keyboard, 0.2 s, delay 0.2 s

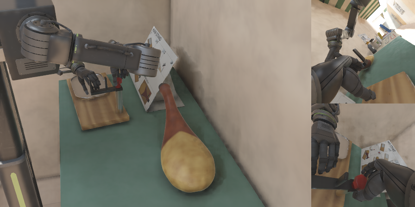R -173 714 1338, 0 100 0, 15 0 99, 50, tips 12 8 104, 17 71 105, 3 70 106, -11 71 102, -23 73 92. L -299 772 1347, 37 83 -43, -54 56 63, 66, tips 13 0 105, 18 -79 105, 3 -78 105, -10 -79 102, -24 -80 90. Base. Camera 909, -1 53 85, 100 1 0

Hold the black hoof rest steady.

R> d1 r1 q1 x1 L> x1
